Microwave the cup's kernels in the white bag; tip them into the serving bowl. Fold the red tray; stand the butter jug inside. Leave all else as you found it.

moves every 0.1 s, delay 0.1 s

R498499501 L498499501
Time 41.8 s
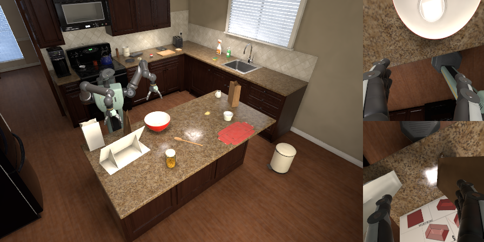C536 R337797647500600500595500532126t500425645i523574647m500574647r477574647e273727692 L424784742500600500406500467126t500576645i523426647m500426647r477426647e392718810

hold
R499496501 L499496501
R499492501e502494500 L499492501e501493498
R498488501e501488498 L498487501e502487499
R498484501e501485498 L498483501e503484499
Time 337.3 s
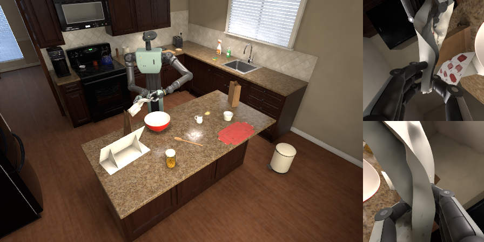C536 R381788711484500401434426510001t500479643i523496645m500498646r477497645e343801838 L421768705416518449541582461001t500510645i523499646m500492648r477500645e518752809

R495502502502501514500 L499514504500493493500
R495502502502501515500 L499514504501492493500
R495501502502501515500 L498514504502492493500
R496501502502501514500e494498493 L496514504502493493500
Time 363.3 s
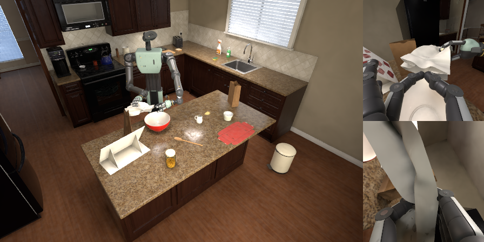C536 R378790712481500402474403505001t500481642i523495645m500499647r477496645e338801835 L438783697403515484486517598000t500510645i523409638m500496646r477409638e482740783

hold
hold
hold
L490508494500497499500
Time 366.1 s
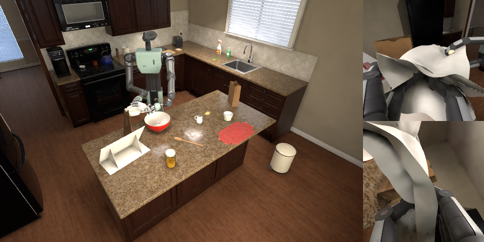C536 R377790712481500402474403505001t500481642i523495644m500499647r477496645e338801835 L411792695403516479482517597000t500508643i523422645m500497646r477423645e469745783

hold
hold
hold
hold
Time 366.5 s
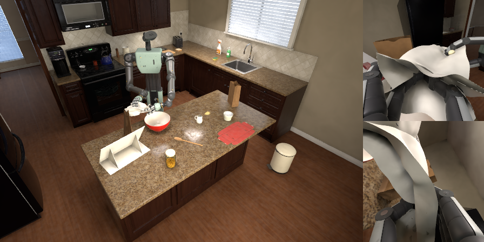C536 R377790712481500402474403505001t500481642i523495644m500499647r477496645e338801835 L411792695403516479482517597000t500508643i523422645m500497646r477422645e469745783

hold
hold
hold
hold
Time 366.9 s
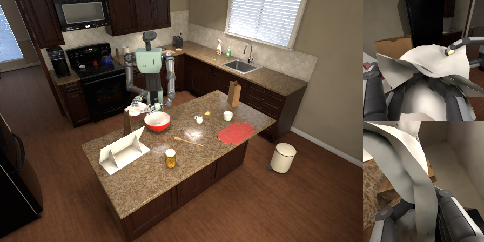C536 R377790712481500402474403505001t500481642i523495644m500499647r477496645e338801835 L411792695403516479482517597000t500508643i523422645m500497646r477422645e469745783

hold
hold
hold
hold
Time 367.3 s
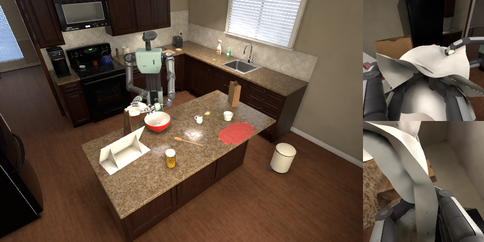C536 R377790712481500402474403505001t500481642i523495644m500499647r477496645e338801835 L411792695403516479482517597000t500508643i523422645m500497646r477422645e469745783

hold
hold
hold
hold
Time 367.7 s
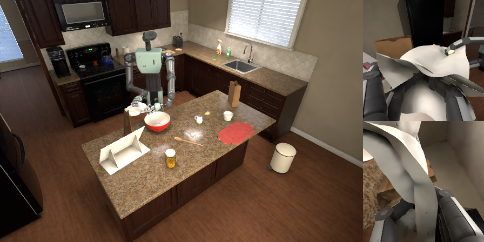C536 R377790712481500402474403505001t500481642i523495644m500499647r477496645e338801835 L411792695403516479482517597000t500508643i523422645m500497646r477422645e469745783

hold
hold
hold
hold
